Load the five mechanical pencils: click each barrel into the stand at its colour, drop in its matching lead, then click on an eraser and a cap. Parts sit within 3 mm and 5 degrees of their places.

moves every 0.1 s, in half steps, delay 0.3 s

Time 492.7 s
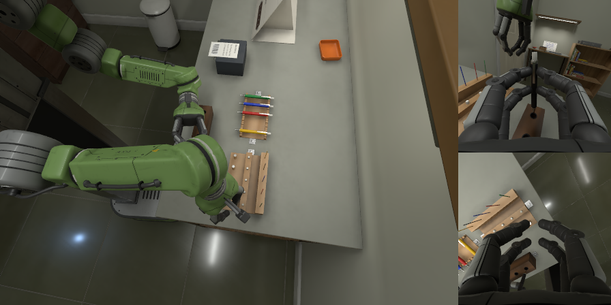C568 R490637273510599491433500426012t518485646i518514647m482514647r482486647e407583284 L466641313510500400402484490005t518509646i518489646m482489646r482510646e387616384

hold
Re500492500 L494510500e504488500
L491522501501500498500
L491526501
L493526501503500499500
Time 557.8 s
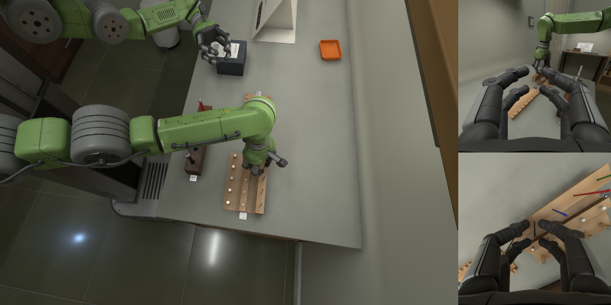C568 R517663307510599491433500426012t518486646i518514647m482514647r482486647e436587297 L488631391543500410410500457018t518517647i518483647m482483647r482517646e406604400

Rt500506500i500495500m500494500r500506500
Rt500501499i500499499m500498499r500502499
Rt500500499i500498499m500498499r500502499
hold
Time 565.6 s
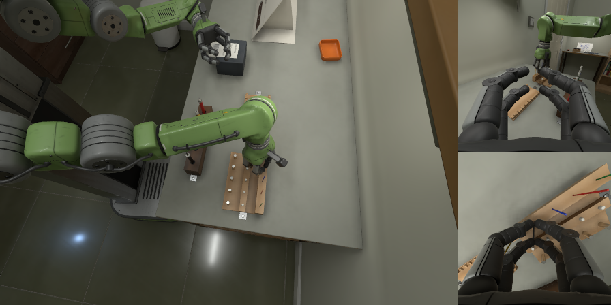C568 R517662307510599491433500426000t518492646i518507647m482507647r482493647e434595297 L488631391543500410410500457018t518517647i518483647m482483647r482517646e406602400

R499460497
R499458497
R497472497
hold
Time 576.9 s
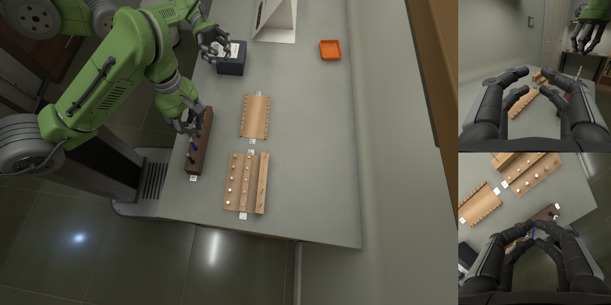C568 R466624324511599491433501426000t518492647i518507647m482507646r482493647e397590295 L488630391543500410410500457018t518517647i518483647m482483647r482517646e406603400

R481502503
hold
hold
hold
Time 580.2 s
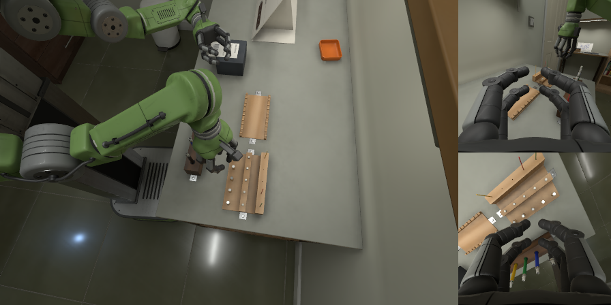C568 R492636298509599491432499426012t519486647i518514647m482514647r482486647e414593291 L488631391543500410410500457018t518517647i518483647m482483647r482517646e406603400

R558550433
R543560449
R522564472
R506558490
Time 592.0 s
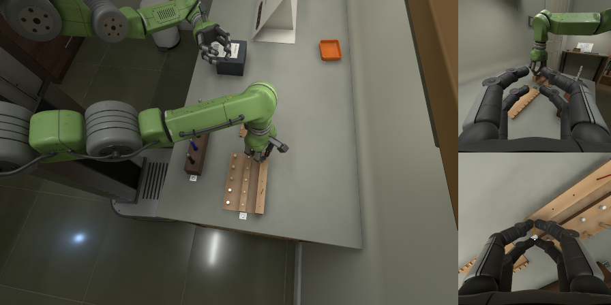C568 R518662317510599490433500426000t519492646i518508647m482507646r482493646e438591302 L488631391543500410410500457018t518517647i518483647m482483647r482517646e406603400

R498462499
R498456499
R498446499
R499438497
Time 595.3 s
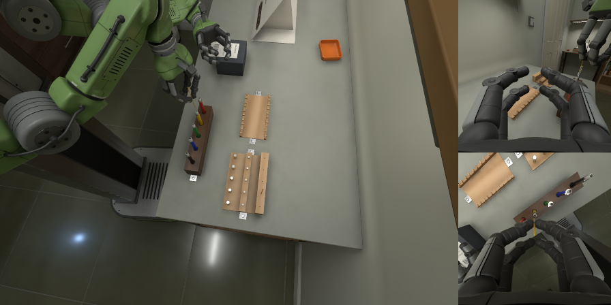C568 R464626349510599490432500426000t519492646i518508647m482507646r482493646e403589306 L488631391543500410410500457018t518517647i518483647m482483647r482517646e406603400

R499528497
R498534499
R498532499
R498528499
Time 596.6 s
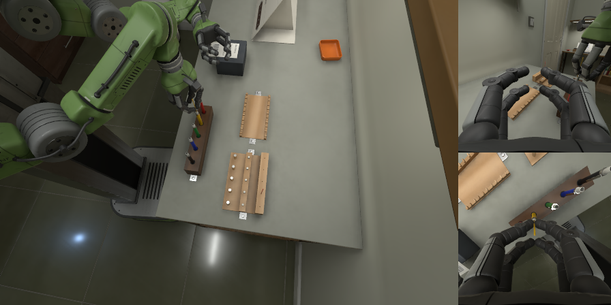C568 R464637349510599491432500426000t519492647i518508647m482507646r482493646e403595305 L488631391543500410410499457018t518517647i518483647m482483647r482517646e406603400

R565490427t500495500i500506500m500506500r500494500
R569496416
R567500413
R565502412t500499500
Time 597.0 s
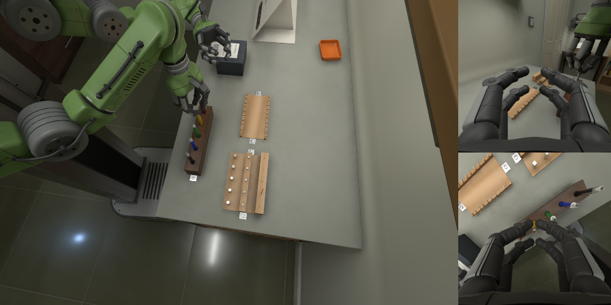C568 R473634341510599491432500426004t519490647i518510647m482509646r482491646e407593303 L488631391543500410410500457018t518517647i518483647m482483647r482517646e406603400

R563504411
R564508409
R563512411
R563516411
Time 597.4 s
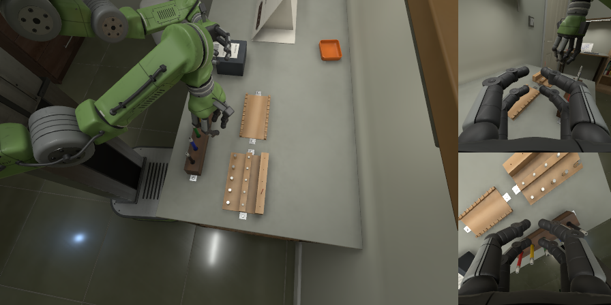C568 R487634324510599491433500426012t519486647i518514647m482514646r482486646e414592299 L488631391543500410410500457018t518517647i518483647m482483647r482517646e406603400

R561520411
R558524412
R557532415
R547546429
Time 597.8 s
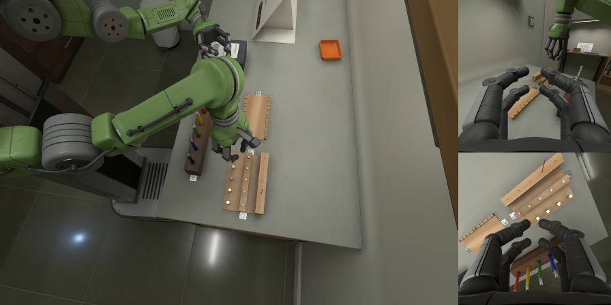C568 R501638306509599491433499426012t519486647i518514647m482514646r482486646e422592294 L488631391543500410410499457018t518517647i518483647m482483647r482517646e406603400

R536558445
R519560471
R505556489
R498552499
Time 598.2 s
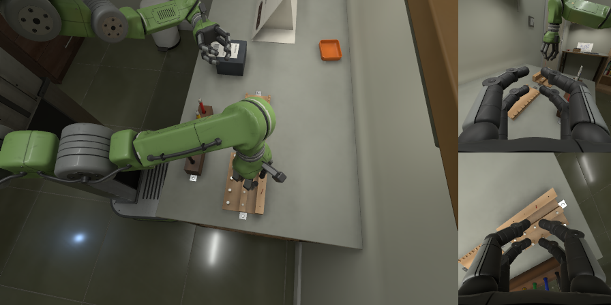C568 R512646290509599491432499426012t519486647i518514647m482514646r482486646e430592289 L488631391543500410410500457018t518517647i518483647m482483647r482517646e406603400

R496550500
R497540501
R497530501
R498516499
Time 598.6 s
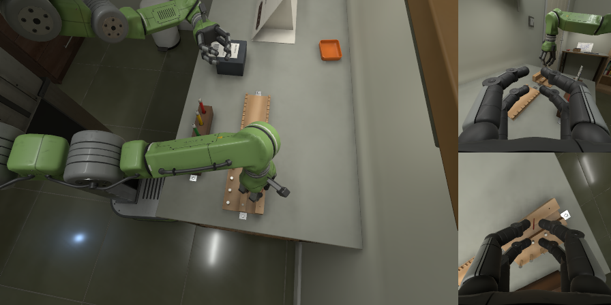C568 R514657287509599491432499426012t519486647i518514647m482514646r482486646e430596288 L488631391543500410410500457018t518517647i518483647m482483647r482517646e406603400

hold
hold
hold
hold
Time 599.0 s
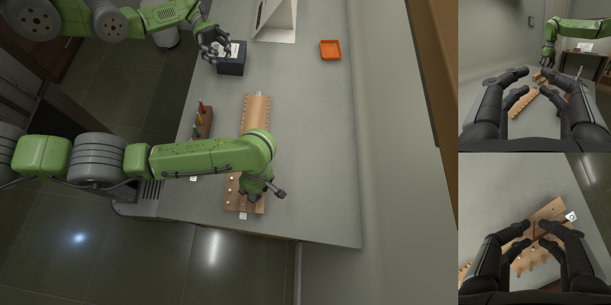C568 R514663287510599490433500426012t519486647i518514647m482514646r482486646e430597288 L488631391543500410410499457018t518517647i518483647m482483647r482517646e406603400

Rt500505500i500494499m500495500r500505500
hold
Rt500505500i500494500
R498498499t500505500i500495500m500495500r500505500
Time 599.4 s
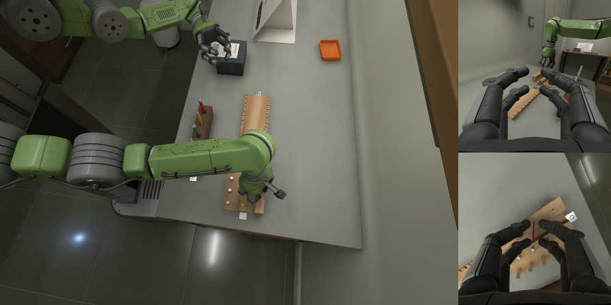C568 R513663287510599490433500426010t519487647i518514647m482513646r482487646e430597288 L488631391543500410410500457018t518517647i518483647m482483647r482517646e406603400

Rt500505500i500495500m500495500r500505500
Rt500501500i500499500m500495500r500505500
Rt500501499i500498499m500500499r500500499
hold
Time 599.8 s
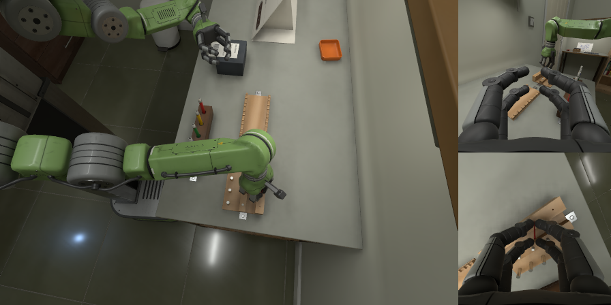C568 R514663287510599490433500426000t519493647i518508647m482507647r482493647e430597288 L488631391543500410410500457018t518517647i518483647m482483647r482517646e406603400

hold
hold
hold
R498494499
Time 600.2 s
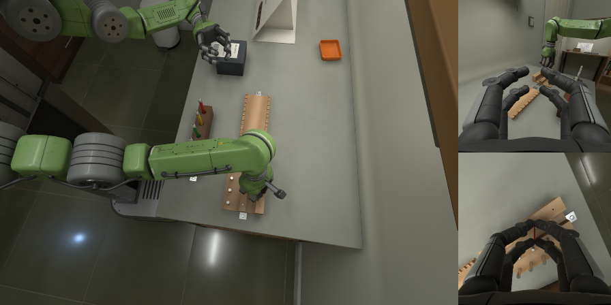C568 R514663287510599490433500426000t519493647i518508647m482508646r482492646e430597288 L488631391543500410410500457018t518517647i518483647m482483647r482517646e406603400

R498490499
R498480499
R496474498
R498466499
R498462499
R498450499
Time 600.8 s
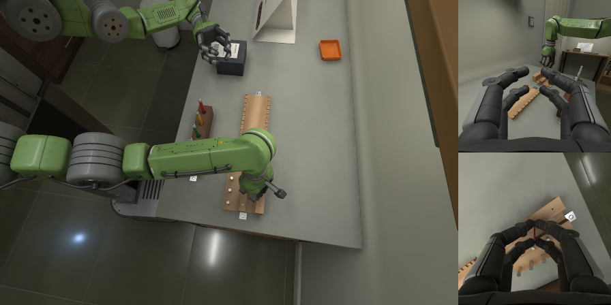C568 R514660287510599490433500426000t519493647i518508647m482508646r482492646e430596288 L488631391543500410410500457018t518517647i518483647m482483647r482517646e406603400

R496442498
R498436499
R497434503e506468502 Le502502501
R487432521
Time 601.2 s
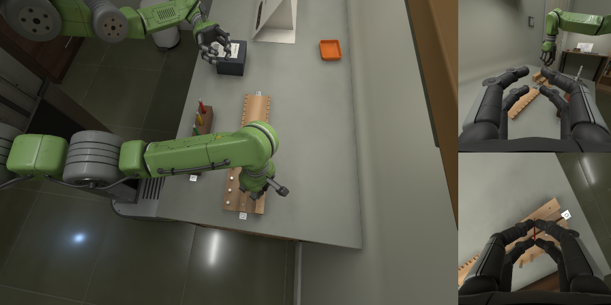C568 R513652287510599491433500426000t519493647i518508647m482508646r482492646e430594289 L488631391543500410410500457018t518517647i518483647m482483647r482517646e406603400

R473434545
R461446568
R452458584
R447468591
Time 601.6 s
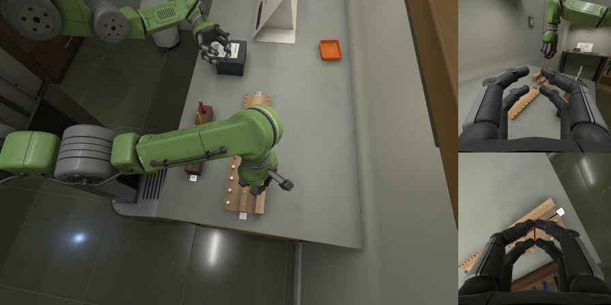C568 R512638290511599491432500426000t519493647i518508647m482508646r482492646e429588290 L488631390543500410410500457018t518517647i518483647m482483647r482517646e406603400

R446474593
R446480593
R446482593
R445486592
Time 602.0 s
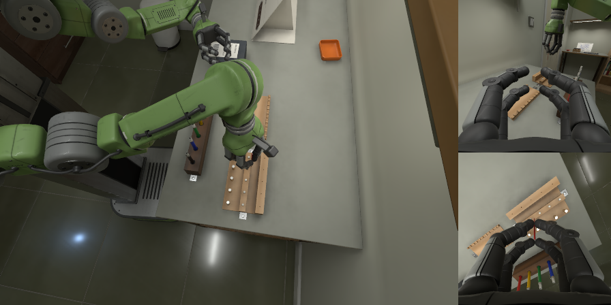C568 R503630307511599490432500426000t519493647i518508647m482508646r482492646e422587296 L488631391543500410410500457018t518517647i518483647m482483647r482517646e406603400

R442486593
R440490592
R441490590502498501500
R442492588
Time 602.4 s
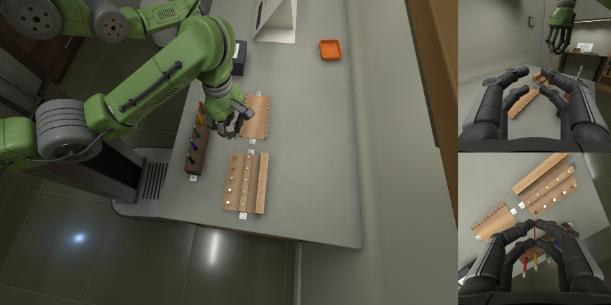C568 R492626326511599490432500426000t519493647i518508647m482508646r482492646e417587303 L488631391543500410410499457018t518517647i518483647m482483647r482517646e406603400

R441492586
R442494578
R446498567
R452500554
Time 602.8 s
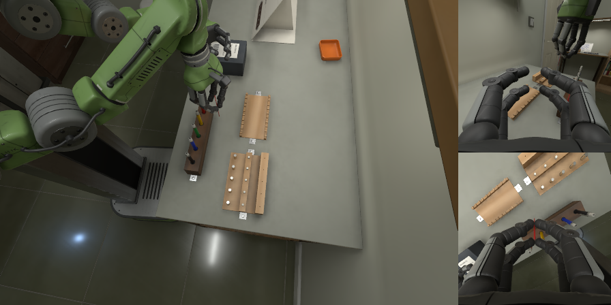C568 R480624345511599490433500426000t519493647i518508647m482508646r482492646e413586309 L488631391543500410410500457018t518517647i518483647m482483647r482517646e406603400

R459502541
R465502527
R472502516
R482502506
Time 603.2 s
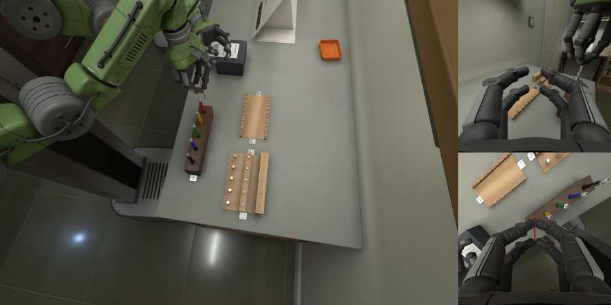C568 R470624359511599490433500426000t519493647i518508647m482508646r482492646e410586314 L488631391543500410410499457018t518517647i518483647m482483647r482517646e406603400

R493500501
hold
hold
hold
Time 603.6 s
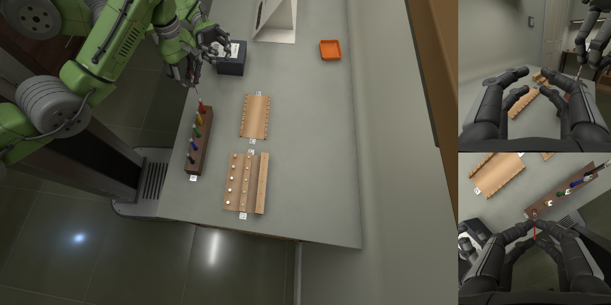C568 R465625362511599491433500426000t519493647i518508647m482508646r482492646e408586314 L488631391543500410410500457018t518517647i518483647m482483647r482517646e406603400

R500504494
R501508492
R501514492
R500516496
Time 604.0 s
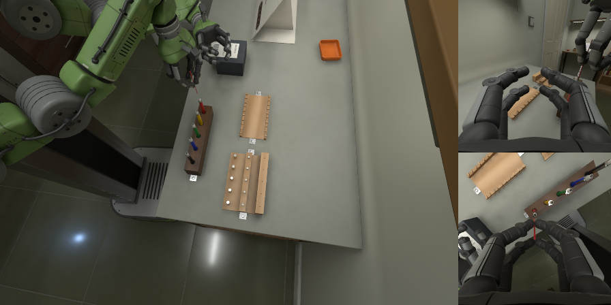C568 R466625362510599491433500426000t519493647i518508647m482508646r482492646e408587314 L488631391543500410410499457018t518517647i518483647m482483647r482517646e406603400

R499518497
R498522499
R498528499
R496536498
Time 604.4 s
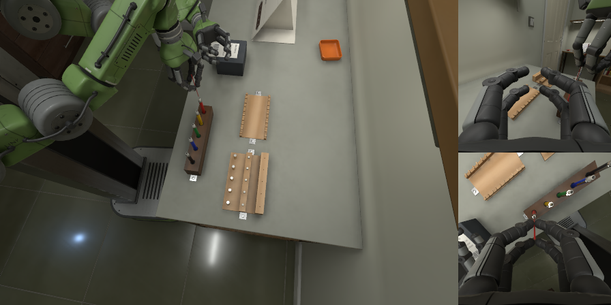C568 R466628361510599491433500426000t519493647i518508647m482508646r482492646e408589314 L488631391543500410410500457018t518517647i518483647m482483647r482517646e406603400

R496534498
R499528497
R499514497
hold
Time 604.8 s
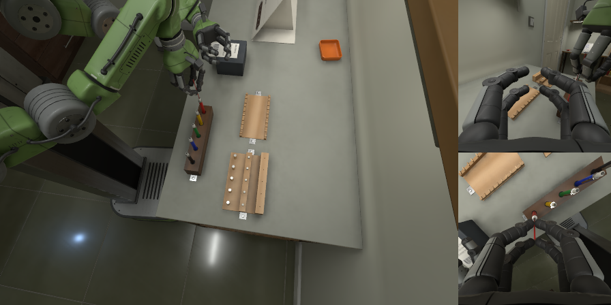C568 R466635361510599491433500426000t519493647i518508647m482508646r482492646e408593313 L488631391543500410410500457018t518517647i518483647m482483647r482517646e406603400

hold
hold
R498494499t500501500
R502488496t500501500i500499500
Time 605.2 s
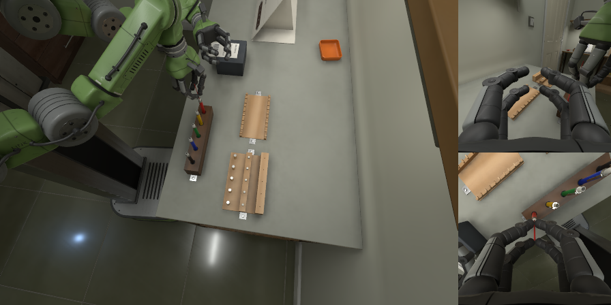C568 R466637361510599491433500426000t519493647i518508647m482508646r482492646e408594313 L488631391543500410410499457018t518517647i518483647m482483647r482517646e406603400

R518480484499500497500t500499500i500501500m500501500r500499500
R538478466497500497500t500498500i500502500m500502500r500498500
R559482442494500493500t500497500i500503500m500503500r500497500
R571490423492500492500t500494500i500506500m500506501r500494501
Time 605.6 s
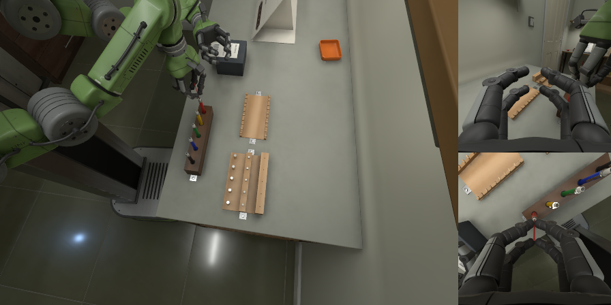C568 R467636361511599491433500426000t519492647i518508647m482508646r482492646e408593313 L488631391543500410410500457018t518517647i518483647m482483647r482517646e406603400

R574496411493500491500m500504501r500496501
R571500406491502490500m500503500r500497500
R568506405491502490500
R564510408491500490500m500501500r500499500
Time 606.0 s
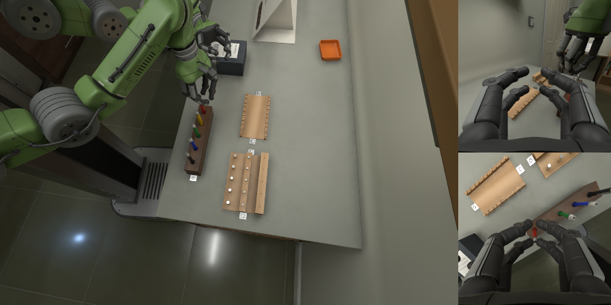C568 R480633348515598487433500426008t519488647i518512647m482512646r482488646e413592309 L488631391543500410410499457018t518517647i518483647m482483647r482517646e406603400

R558510412491500490500
R553510420491500490500
R545508432
R536506445496500494500
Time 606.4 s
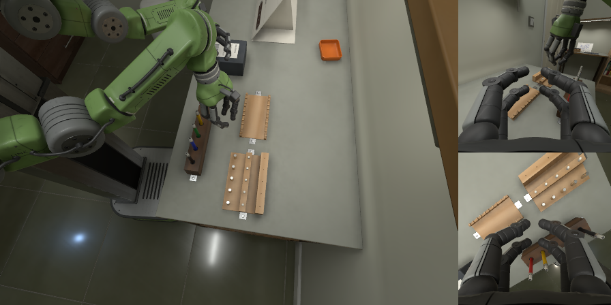C568 R494635329520596481433500426013t519486647i518514647m482514646r482486646e416593304 L488631391543500410410500457018t518517647i518483647m482483647r482517646e406603400

R526504459
R515504469497500497500
R507502483
hold
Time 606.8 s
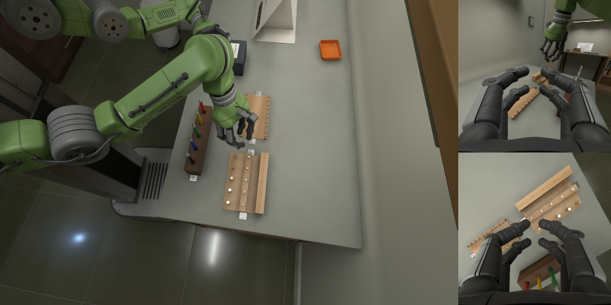C568 R503637317524595478433500426013t519486647i518514647m482514647r482486647e419594301 L488631391543500410410499457018t518517647i518483647m482483647r482517646e406603400

R498498499
hold
hold
hold
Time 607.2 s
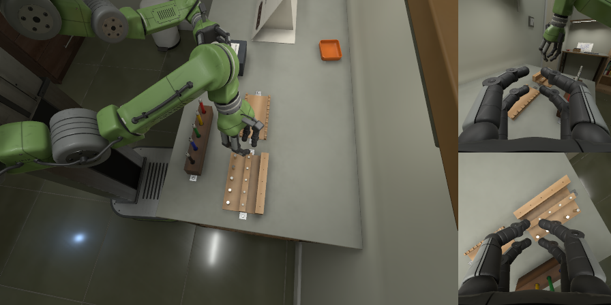C568 R505637314525594477433500426013t519486647i518514647m482514647r482486647e419595300 L488631391543500410410500457018t518517647i518483647m482483647r482517646e406603400

Rt500497500i500503500m500503501r500497501
Rt500483504i500517504m500517504r500483504
Rt500464505i500538505m500539505r500461505
Rt500453500i500549500m500549500r500451500
Rt500461496i500543495m500544495r500456495
Rt500476495
Rt500487497m500512497r500488497
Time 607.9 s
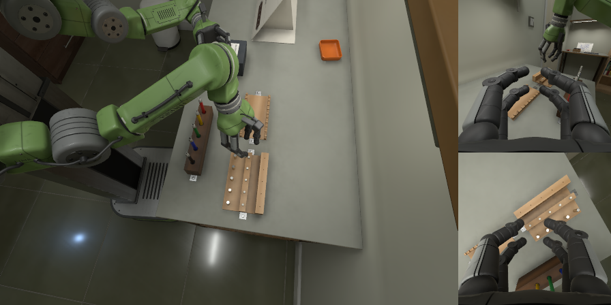C568 R505637314525594477433500426063t519460652i518539652m482539652r482461652e419595300 L488631391543500410410500457018t518517647i518483647m482483647r482517646e406603400

Rt500493498m500504499r500496499
hold
Rt499500500i500501500
R499502497t500510500i500494500m500494500r500506500
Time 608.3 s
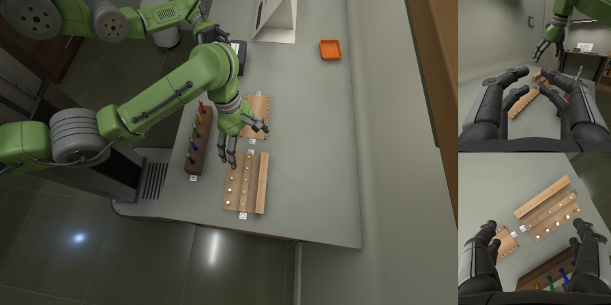C568 R505637314525594477433500426126t519426647i518573647m482573647r482427647e419595301 L488631391543500410410500457018t518517647i518483647m482483647r482517646e406603400

R502510496t500514500i500488500m500489500r500511500
R503516497t500512500i500488500m500489500r500511500
R505518498t500508500i500489500m500489500r500511500
R505516498t500506500i500489500m500489500r500511500
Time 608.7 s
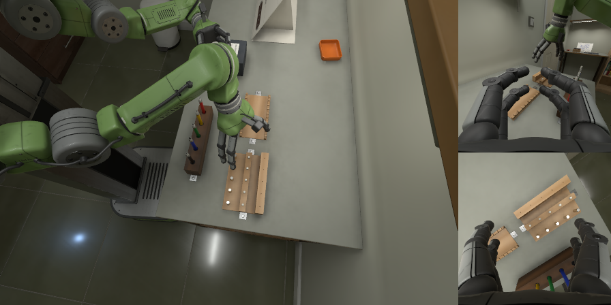C568 R505638314525594477433500426123t518431647i518570647m482570647r482430647e419595300 L488631391543500410410500457018t518517647i518483647m482483647r482517646e406603400

R503518497t500505500i500489500m500489500r500511500
R503516497t500505500i500489500m500489500r500511500
R503518497t500506500i500489497m500489498r500511498
R503518497t500507500i500488493m500489494r500511494
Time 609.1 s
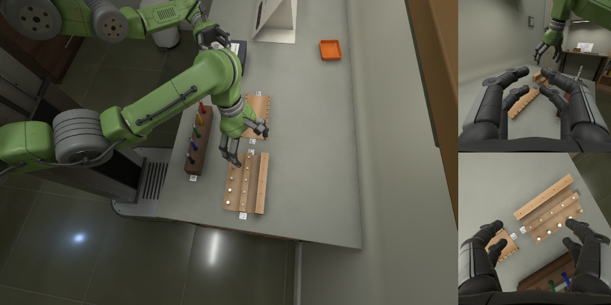C568 R507641314525594477433500426096t518443647i518555647m482556647r482444647e420596301 L488631391543500410410499457018t518517647i518483647m482483647r482517646e406603400

R503518497t500508500i500487487m500488488r500512488
R503518497t500509497i500488487m500488486r500512486
R505516498t500509494i500490491m500489490r500511490
R503516497t500509491i500490496m500489495r500511495
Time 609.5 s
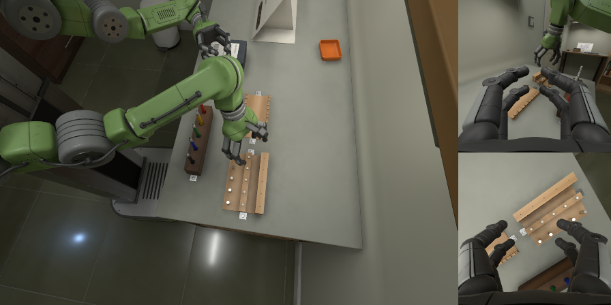C568 R508645313525594477433500426073t518450647i518539642m482541643r482459643e421597301 L488631391543500410410500457018t518517647i518483647m482483647r482517646e406603400

R503516497t500510487i500491498m500490498r500510498
R503518497t500511489i500488499m500489499r500511499
R503518497t500509494i500489500m500489500r500511500
R503518497t500507498i500495500m500495500r500505500
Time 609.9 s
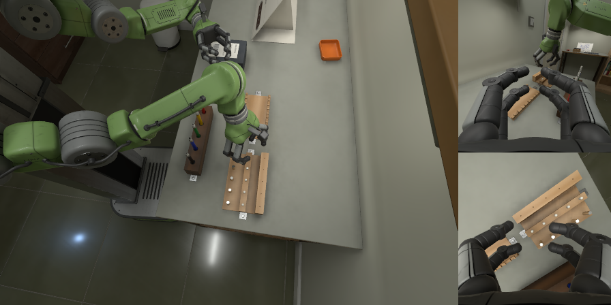C568 R509649313525594477433500426048t518463639i518526631m482527631r482473631e421598301 L488631391543500410410499457018t518517647i518483647m482483647r482517646e406603400

R503518497t500507500i500496500m500495500r500505500
R503518497t500510500
R502516496t500501499m500498499r500502499
R501516498t500500499i500498499m500498499r500502499
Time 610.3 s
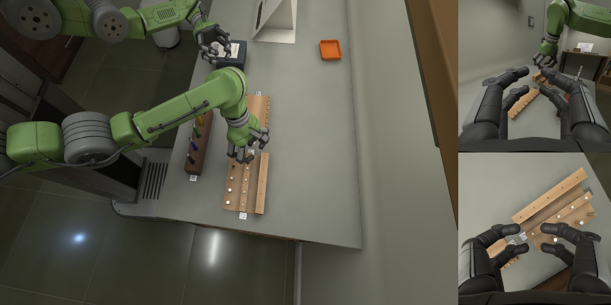C568 R510653313525594477433500426026t518474631i518516631m482516631r482484631e422599301 L488631391543500410410500457018t518517647i518483647m482483647r482517646e406603400

R503516499t500504500i500499500m500499500r500501500
R501518498t500507500i500500501
R502518496t500507500i500501500
R502518496t500501500i500499500
